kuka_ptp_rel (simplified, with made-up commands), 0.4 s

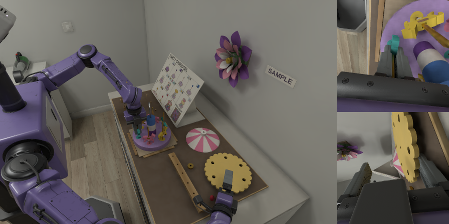R joints 78 64 71 59 38 -57 -14, 663 -423 68, 74 65 -17, -12 -12 -99, 94. L joints 110 16 70 98 -47 -88 8, 447 -10 92, 0 0 -100, 100 -6 0, 11. Torso joints 740. Camera 280 -686 755, 35 70 -63, 89 -45 -1

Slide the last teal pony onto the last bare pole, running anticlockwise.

R: PTP_REL {A1 0.05, A2 -0.06, A3 -0.01, A4 -0.14, A5 0.00, A6 -0.11, A7 0.17}
R: GRIP(14.0)
L: PTP_REL {A1 0.06, A2 0.10, A3 -0.05, A4 0.17, A5 -0.03, A6 0.04, A7 0.04}
L: GRIP(30.2)
